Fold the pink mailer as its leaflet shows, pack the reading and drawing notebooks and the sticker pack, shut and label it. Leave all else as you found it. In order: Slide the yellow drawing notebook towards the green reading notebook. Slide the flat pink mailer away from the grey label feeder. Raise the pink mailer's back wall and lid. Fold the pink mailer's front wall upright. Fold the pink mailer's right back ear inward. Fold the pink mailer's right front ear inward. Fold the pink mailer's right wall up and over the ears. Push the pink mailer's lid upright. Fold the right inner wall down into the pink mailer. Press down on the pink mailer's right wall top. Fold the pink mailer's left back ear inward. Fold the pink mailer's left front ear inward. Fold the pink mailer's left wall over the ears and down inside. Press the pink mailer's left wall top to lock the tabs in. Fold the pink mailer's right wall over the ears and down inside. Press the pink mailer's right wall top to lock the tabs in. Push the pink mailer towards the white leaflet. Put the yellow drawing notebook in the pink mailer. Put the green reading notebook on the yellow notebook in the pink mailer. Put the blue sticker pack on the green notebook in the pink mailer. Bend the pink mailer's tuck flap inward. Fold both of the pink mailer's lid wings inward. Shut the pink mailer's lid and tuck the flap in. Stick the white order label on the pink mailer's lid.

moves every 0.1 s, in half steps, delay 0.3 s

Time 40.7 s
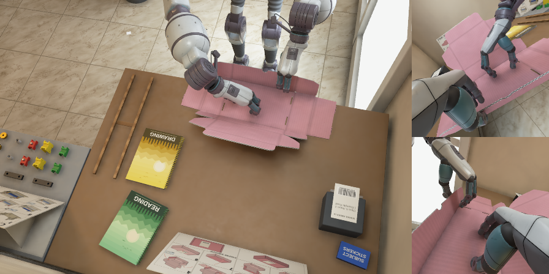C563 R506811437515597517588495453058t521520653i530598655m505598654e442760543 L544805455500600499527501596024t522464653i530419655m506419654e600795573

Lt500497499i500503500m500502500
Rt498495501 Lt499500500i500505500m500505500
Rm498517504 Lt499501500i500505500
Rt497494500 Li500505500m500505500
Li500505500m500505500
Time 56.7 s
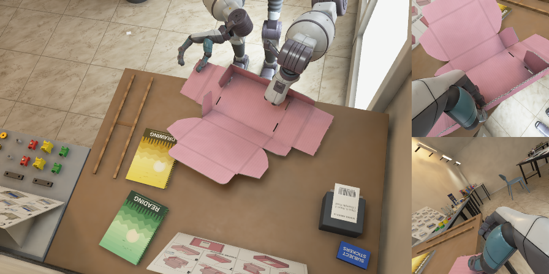C563 R455809481457544421412498547060t526518654i530598655m506599655e459797614 L538793439524582551546444569000t524458652i531439653m506438652e587772520

L509542524475500514500
Rt497498500 L509542522478500512500
Rt503499500 L506540513487500506500
Rt505500501 L503534506496500501500
L500528503
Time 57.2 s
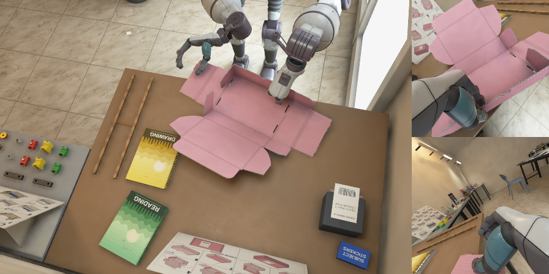C563 R454809480457545422412498547060t517518653i530598655m506599655e459797613 L541803443514594530551467580000t523458652i531440653m506439652e597783538

hold
Rt501500500 L501526501
hold
hold
hold
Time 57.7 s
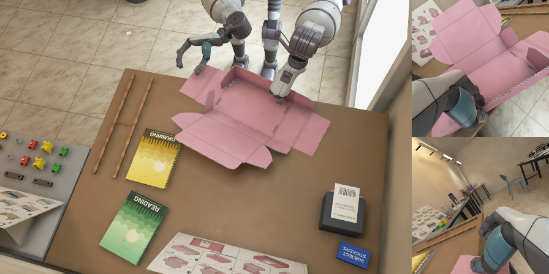C563 R454809480457545422412498547060t521518654i530598655m506599655e459797613 L541807444511597524551474582000t523459652i531441652m506440651e599786544

R500498494
R500496494
hold
hold
hold
R519498526500504500500
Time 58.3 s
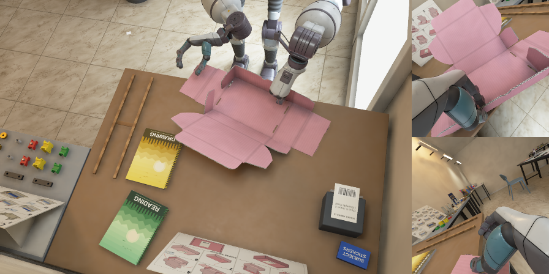C563 R454809480457545422412497547060t521518653i530598655m506599655e459797613 L541807444511597524551474582000t523459652i531442652m506440651e599786544

R537498555500506500500e522506536
R549500572500508500500e525506545 Li498509496m500501500
R546498569501508501500e525504542
R541508563501508501500e529504541
R537522555500510500500e528502537
R524542535500508500500
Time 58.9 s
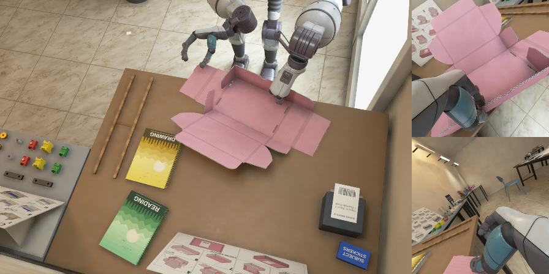C563 R460808490455545423413498550060t521518653i530598655m506599655e463798619 L541807444511597524551474582000t523460652i531442652m506441651e599786544

R511556512500506503500
R499562493501506501500
R491552481
R483530467
R476512459e490500466
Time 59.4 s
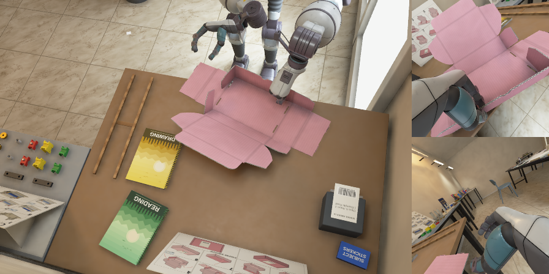C563 R468816503449545427417497556060t521518653i530598655m506599655e469799627 L541807444511597524551474582000t522459652i530442652m506440651e599786544

R474502454e486500461
R474498456e489498467
R479480468e491498478
R481462482e489498488
R486456491e489500494
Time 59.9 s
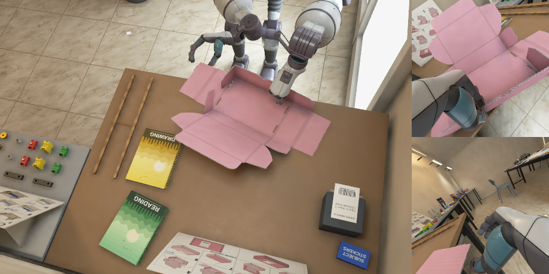C563 R463823495448545428418497557060t521518653i530598655m506599655e469799620 L541807444511597524551474582000t522460652i530442652m506440651e599786544

R491454490e490500492
R493454490500494497500e486498499
R495458491499490493500e480498508
R496476496t502501500
R500492497
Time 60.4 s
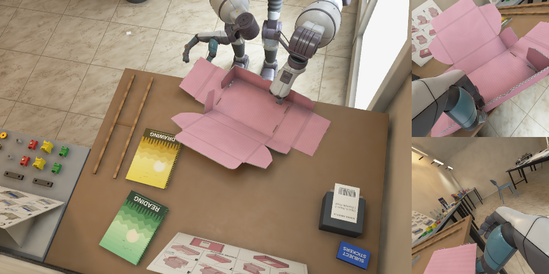C563 R459814490448546428418497557061t520517653i530598655m506599655e467798616 L541807444511597524551474582000t522459652i530442652m506440651e599786544

R502500496
hold
hold
Rt502499500 L503510506500500494500
R498502491501498499500 L501498507499500493500
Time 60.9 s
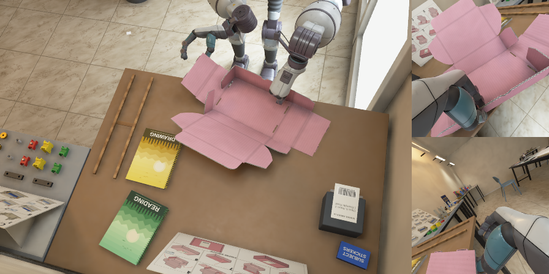C563 R458808489453547425415500553060t521518653i530598655m506599655e464798617 L541807444511597524551474582000t522460652i530442652m506440651e599786544

R484502474501492499500 L497498506500494494500
R469500458500488500500 L496498504500488497500
R461502449500484500500e457492480 L491502505500484497500
R463504447500484500500e454490480 L491506505503484497500
R466502447500484500500e457490480 L490506504503484497500
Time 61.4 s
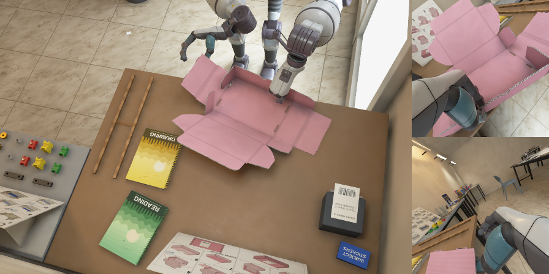C563 R457808486455547424414500551059t522519653i530598655m506599655e462798617 L541806445512596523549474583000t522459652i530441652m506440652e599786545

R471502448501482499500t500499500e461490481 L491504502501484499500i499512495
R473502449501482499500e463490483 L491506505501484499500
R472502452500482500500e463488483 L491506505500484497500
R475502455500484500500t500499500e464488484 L490504504500484497500
R479504462501484499500 L490508504501486499500
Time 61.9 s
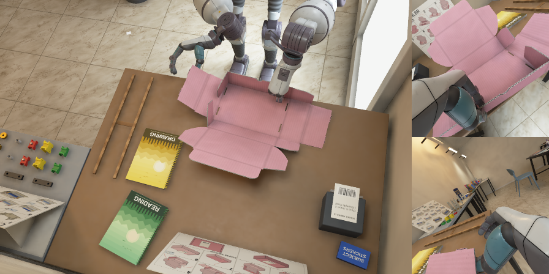C563 R448808472467547418407499537060t522518653i530598655m506599655e451796611 L538806446509596525535473590000t522459652i530441652m506440652e595788546

R488502478 L494518503
L499528501
L501526501503500497500
hold
hold
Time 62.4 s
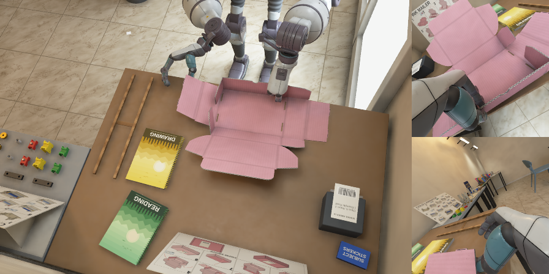C563 R443808461478547414403499524060t521518653i530598655m506599655e443793607 L536806446505597525523474594000t522459652i530441652m506440651e591789549

hold
R503488489503488492500
R505476482508476485500
R504470480509470481500t502499500e447484508
R507470480509470481500e443480503
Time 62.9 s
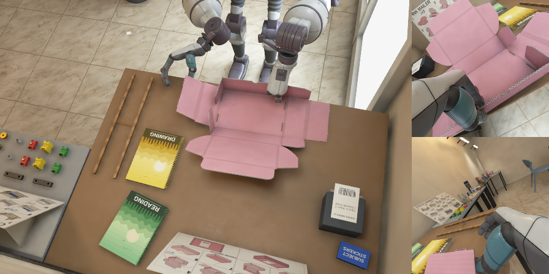C563 R443808462479547414403500524060t521518653i530598655m506599655e443793607 L536807446505596526522474594000t522460652i530442652m506441651e590789548

R512468481509470481500e448480496 L501524501
R516466480512472481500e455480489
R525464480516476480500e463480474
R535458479519478477500
R546460479524482478500
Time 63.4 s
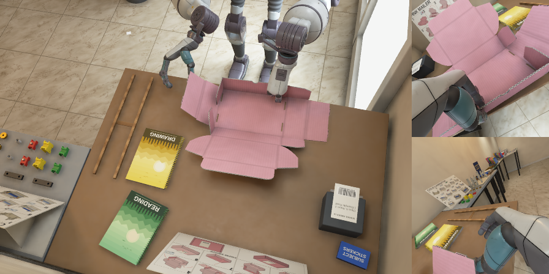C563 R446801457508554416401514500061t522517653i530598655m506599655e431789608 L536807446505597526522474594000t522460652i530442652m506441651e590789548

R553462481525484480500
R560468480526486481500e513488428
R562474479528488483500t500500499e519488423
R562484479526490481500e529488425
R562490476523490481500t499499500e536490432
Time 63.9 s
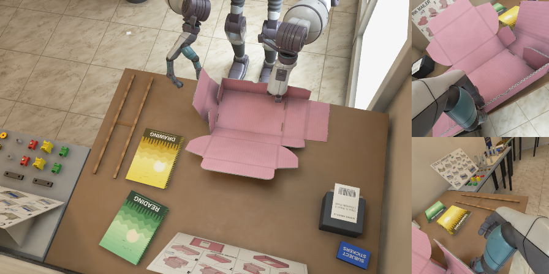C563 R458791454534564431407534486061t522517653i530598655m506599655e427785597 L536807446505596526522474594000t522460652i530442652m506441651e590789548

R562498470515492487500e538494447
R562510467505494490500e539500462
R560524467e539504475
R552536468t500497501e532502479
R538548471500500500500e499492482
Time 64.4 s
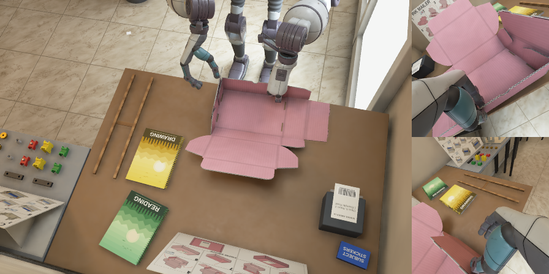C563 R475787449550570448415551486060t522518653i530598655m506599655e435783580 L536807446505596526522474594000t522460652i530442652m506441651e590789548

R519554477e483490491
R503538486t501499500e489496499
Re497500503
Ri500499500m500499500
R500504497t500506499i500497499m500498499
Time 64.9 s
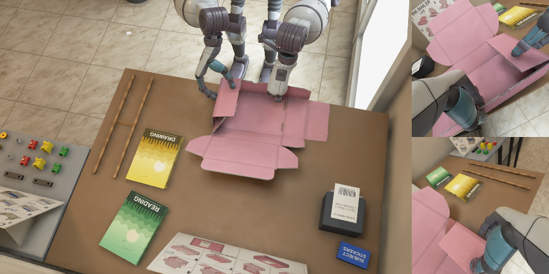C563 R487797443553568450417553485062t521515654i530598655m506599655e439782575 L536807446505596526522474594000t522460652i530442652m506441651e590789548

Rt500510499i500495499m500497499
Rt500511499i500495499m500497499 Lt501482495i499507497
R502508496t500507500i500497500 Lt500494499i500503499
R504512496i500497500m500498500 Lt500501500i500499500m500499500
Rt499502500 L503518503
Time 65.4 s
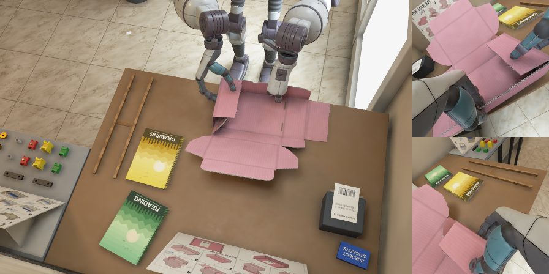C563 R487798442553568449417553485060t522516653i530596654m506597654e439782575 L536807446505596526522474594000t522460652i530442652m506441651e590789548

R506508497t499501500i500499501 L501504501m500498500
Ri500500501 L500494500t500500499i500500499m500498500
Rt499500500i500501500 L500486500t500502499i500498499m500497500
Rm500500501 L500458500t500506500i500489501m500490502
Rt499500500 L499434496500500500500t500510501i500479502m500486502
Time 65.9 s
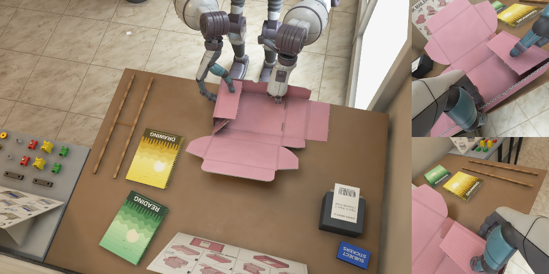C563 R487799442552568449417553485054t522520653i530594654m506595654e439782575 L536809447506596527522473594003t522463653i530440653m506440651e591789549

L495424483497500503500t500510501i500481502m500486502
L490428466494500503500t500510500i500483501m500485501
Rt499500500 L483440437491500505500t500510500i500487500m500484501
L477454415485498508500t500511500i500487500m500484501
L474462407484498509500t500510500i500489500m500485501e503466441
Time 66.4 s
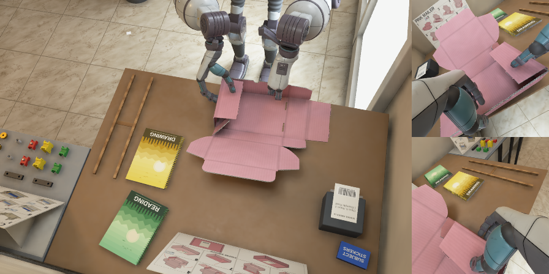C563 R487799442552568449417553485056t522519653i530595654m506595655e439782575 L535796445505597525523474594028t522472653i530422654m506426653e589787543

L474462407483498511500t500506501e510462442
L479460406483498511500t500502500
L474460407480498510500t500499500
L473462408480498510500t500497500
R500504500 L474462407481498509500t500497500
